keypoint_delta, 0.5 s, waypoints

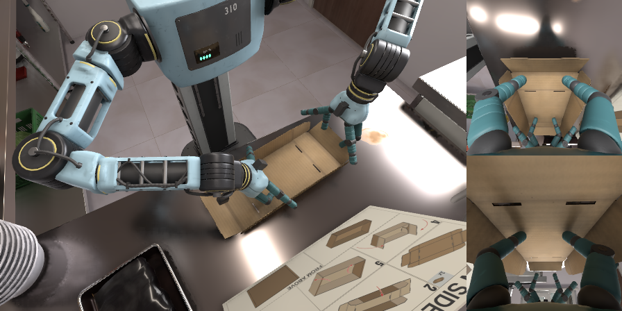R 46 590 267, 48 83 29, -52 0 85, 53, tips 18 -34 131, 19 35 130, -19 96 112, -19 -93 114. L 218 558 376, -25 96 -15, 52 0 -85, 52, tips 19 34 131, 19 -34 131, -19 -93 115, -19 92 115. Base. Camera 617, -6 86 50, 100 7 0

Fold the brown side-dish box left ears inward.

R500510500498500504503500496t500500501i500499502m500494505r500506505 L534547520438465466442465458t500500501i500500500m500500500r500500500 B500500500
